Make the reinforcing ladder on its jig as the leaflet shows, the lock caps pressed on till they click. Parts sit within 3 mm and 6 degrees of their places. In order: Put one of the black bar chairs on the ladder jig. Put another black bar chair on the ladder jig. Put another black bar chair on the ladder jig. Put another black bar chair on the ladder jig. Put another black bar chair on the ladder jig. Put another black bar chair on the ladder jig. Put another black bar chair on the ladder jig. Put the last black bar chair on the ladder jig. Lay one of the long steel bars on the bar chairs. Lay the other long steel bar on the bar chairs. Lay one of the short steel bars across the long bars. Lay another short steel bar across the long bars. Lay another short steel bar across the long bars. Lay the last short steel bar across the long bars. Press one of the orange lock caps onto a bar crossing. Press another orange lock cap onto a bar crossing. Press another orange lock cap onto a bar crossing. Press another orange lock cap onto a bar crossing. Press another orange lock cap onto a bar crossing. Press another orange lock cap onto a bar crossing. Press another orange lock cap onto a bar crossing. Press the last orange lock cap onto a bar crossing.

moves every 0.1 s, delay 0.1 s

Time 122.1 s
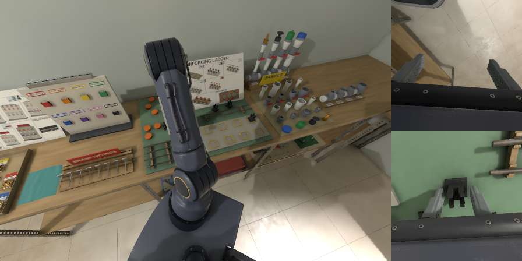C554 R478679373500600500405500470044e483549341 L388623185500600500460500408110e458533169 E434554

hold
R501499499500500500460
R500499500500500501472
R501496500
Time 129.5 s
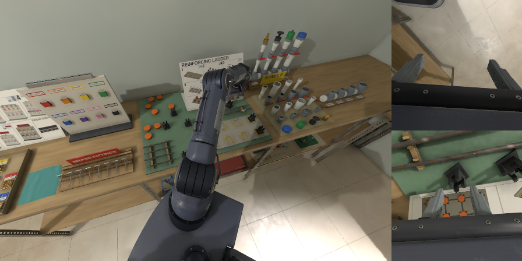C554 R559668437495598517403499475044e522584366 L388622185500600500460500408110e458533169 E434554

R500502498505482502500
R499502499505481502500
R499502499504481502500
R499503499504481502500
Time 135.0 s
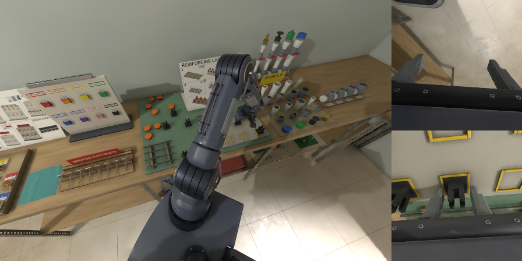C554 R566677398491595529405500470044e530562351 L388623185500600500460500408110e458533169 E434554

hold
R498491501499498500500
R495477504497494498500
R485469512495490497500
R473472523493486495500
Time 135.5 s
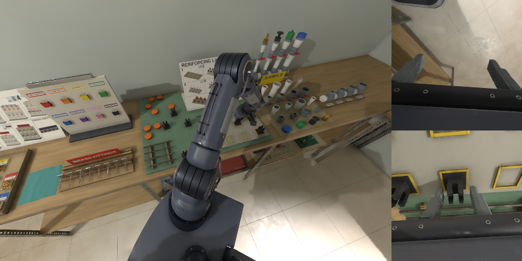C554 R565671400491596526407501464044e526559350 L388623185500600500460500408110e458533169 E434554

R464483532491484495500
R460493537491484494500
R459501538491484494500
R457504538491483494500e472526524
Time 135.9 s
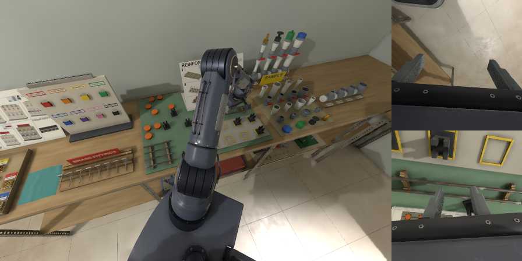C554 R550665413494599513417502445044e515562356 L388623185500600500460500408110e458533169 E434554

R462506534492485495500
R467506529493487496500
R480505519495491497500
R490502509
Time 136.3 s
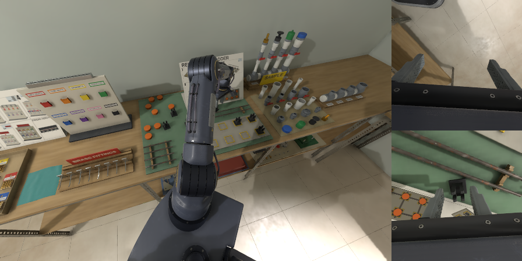C554 R535668426500600500430500429044e507573363 L388622185500600500460500408110e458533169 E434554

hold
hold
hold
hold
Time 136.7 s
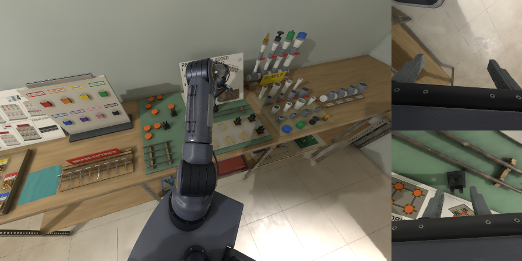C554 R534668427500600500431500427044e507573364 L388622185500600500460500408110e458533169 E434554

R501507499
R501515499
R501521498
R501520499
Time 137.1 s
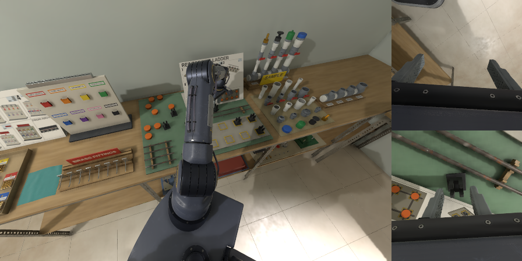C554 R534673427500600500431500427044e507576365 L388622185500600500460500408110e458533169 E434554

R500516499
R500511499
R500505499
hold
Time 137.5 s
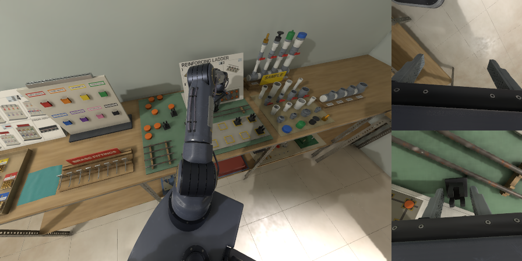C554 R534679427500600499431500427044e507579366 L388622185500600500460500408110e458533169 E434554

hold
R500499499501500500460
R500499499501500500460
R500499499500500500460
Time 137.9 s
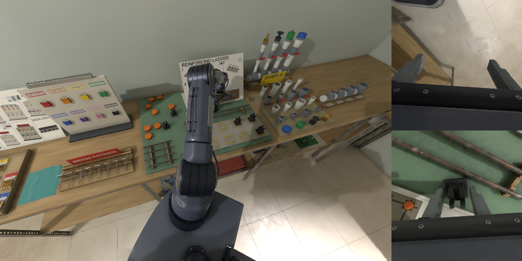C554 R534679427500600500431500427037e507579366 L388622185500600500460500408110e458533169 E434554

R501498499500500500462
R501499499
hold
R500497499
R501484498
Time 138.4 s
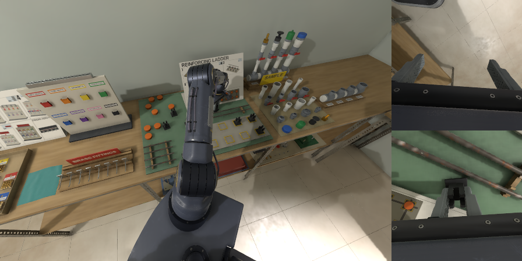C554 R534679427500600500431500427024e507579366 L388622185500600500460500408110e458533169 E434554

R504469494500501500500
R511461484501504500500
R519464473502508500500
R526476464503510500500
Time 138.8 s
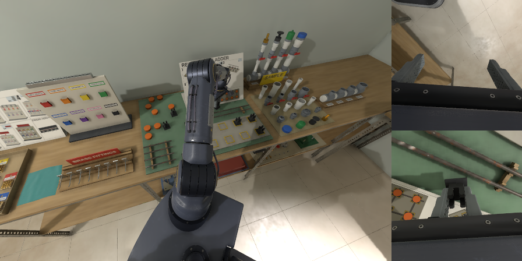C554 R537667423500600501429501430024e508567360 L388622185500600500460500408110e458533169 E434554

R531488457502510499500
R533496454502510499500
R532498455503511499500
R532499455503511499500
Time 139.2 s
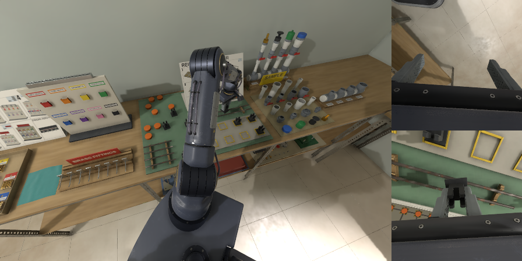C554 R549663407502600505419504441024e513556351 L388622185500600500460500408110e458533169 E434554

R533499454502511499500
R532499455502511500500e510489487
R533500455503511500500
R532506456503511499500
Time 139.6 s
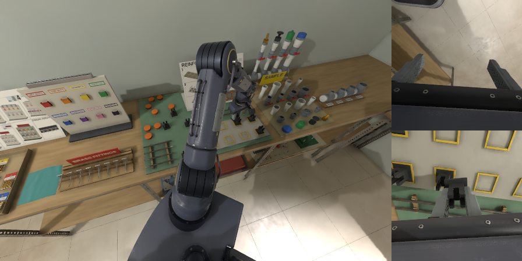C554 R563663388503600509411507455024e518551345 L388622185500600500460500408110e458533169 E434554

R529513460502510499500
R520520471502508499500
R512524483502507499500
R505517493
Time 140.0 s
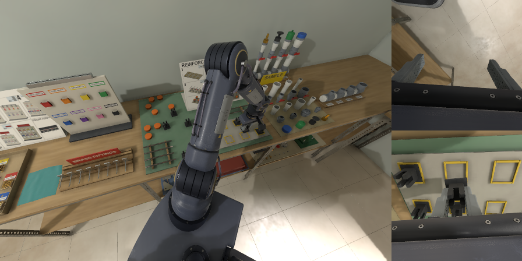C554 R573669375506599512406509468024e524553346 L388622185500600500460500408110e458533169 E434554

R502506498
hold
hold
R499503499501500501500
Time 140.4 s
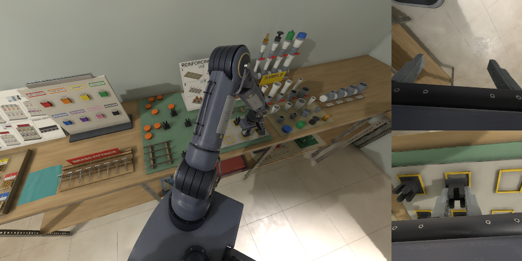C554 R574672374507599512405510470024e525554346 L388622185500600500460500408110e458533169 E434554

R499507499
R500508499
R500506500
R499503499499500500500
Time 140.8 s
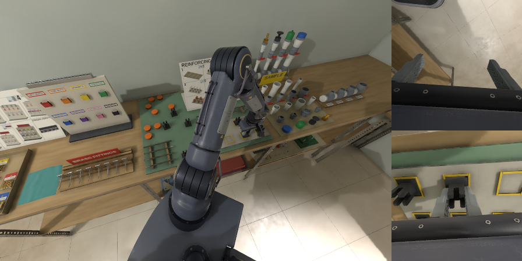C554 R574675374506599513405509470024e526556347 L388622185500600500460500408110e458533169 E434554

R498502497497500502500
R499503499493500504500
R500505501490500506500
R500504500492500504500
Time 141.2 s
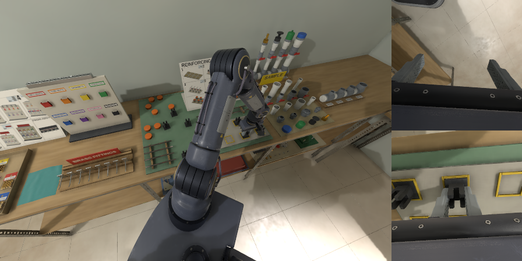C554 R574677374501600504405502470024e526559351 L388622185500600500460500408110e458533169 E434554

hold
hold
R500500499500500500520
hold
hold
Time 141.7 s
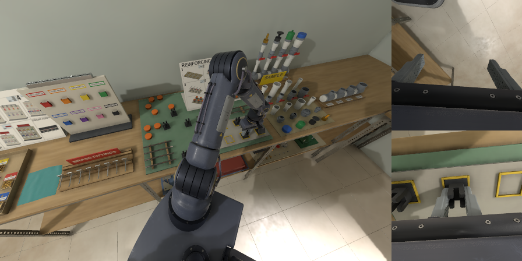C554 R574677374500600501405500470024e526561352 L388622185500600500460500408110e458533169 E434554

hold
R500499500
hold
R500496500
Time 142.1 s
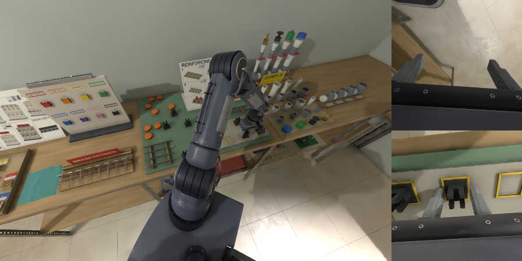C554 R574677373500600501405500470044e526561352 L388622185500600500460500408110e458533169 E434554

R499483500
R495470500500501500500
R480469504
R463477509500502500500
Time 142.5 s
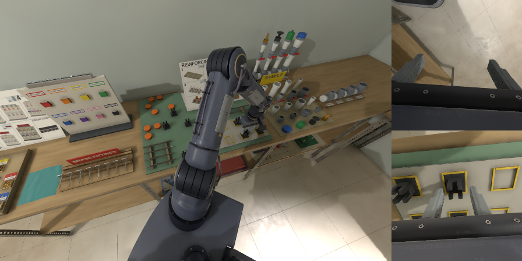C554 R571668374500600501404500471044e521554348 L388622185500600500460500408110e458533169 E434554

R451489512
R446496513499501501500
R445499514499501501500
R445500514500502500500
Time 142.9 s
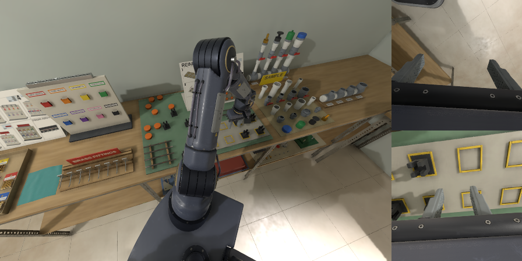C554 R550665380499600500404500472044e512548343 L388622185500600500460500408110e458533169 E434554

R444499514500502500500
R444499513
R445499514500501500500e476498498
R444500514500502500500
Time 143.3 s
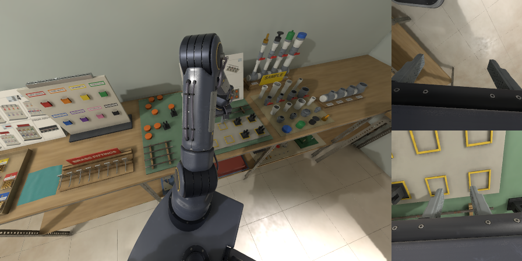C554 R527665385500600500403500474044e503546341 L388622185500600500460500408110e458533169 E434554

R444500514
R446500513500502500500
R446501513
R447503514500501501500
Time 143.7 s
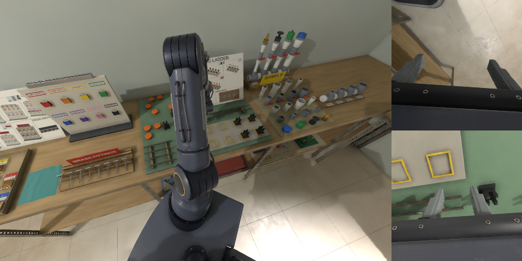C554 R504665391501600500403501477044e492547341 L388622185500600500460500408110e458533169 E434554

R455506511500501501500
R466508508
R482505504500501500500
hold
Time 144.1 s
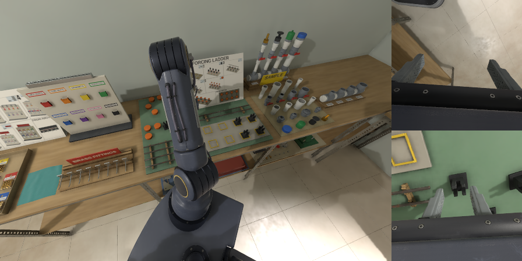C554 R489668394500600500402500478044e485550343 L388623185500600500460500408110e458533169 E434554

R501499500
hold
R500500500500499501500
R501507501500495501500
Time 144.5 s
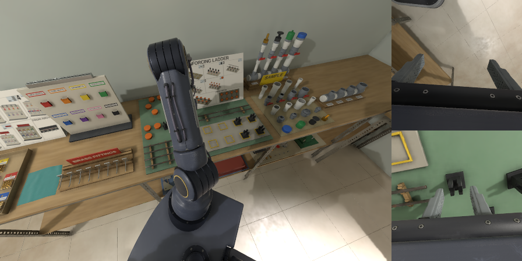C554 R489668394500600500402500478044e485550343 L388622185500600500460500408110e458533169 E434554

R503514502500491500500
R502519501500492500500
R501520500
R500517499
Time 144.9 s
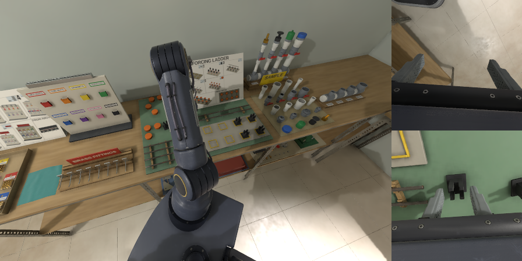C554 R489675395500600500405500469044e485555348 L388622185500600500460500408110e458533169 E434554

R501512499
R501506499
hold
hold
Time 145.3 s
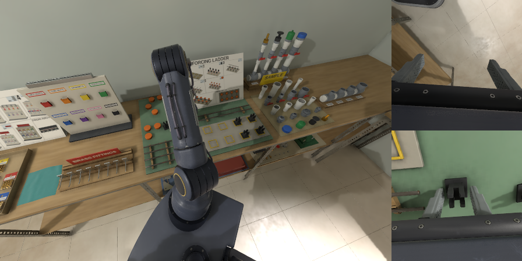C554 R489679395500600500405500469044e484557350 L388622185500600500460500408110e458533169 E434554

R500499499501500500460
R500499499501500500460
R501499499500500500460
hold
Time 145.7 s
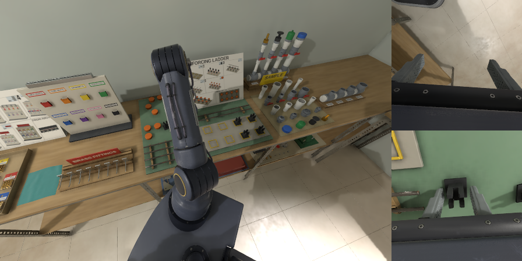C554 R489679395500600500405500469044e484557349 L388622185500600500460500408110e458533169 E434554

hold
R500499499500500500471
hold
hold
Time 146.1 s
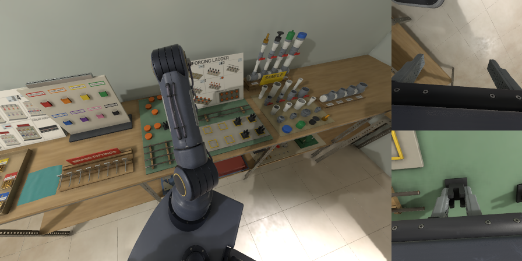C554 R489679395500600500405500469024e484557349 L388622185500600500460500408110e458533169 E434554

R502497499
R507486499
R514475498
R530475496502500500500
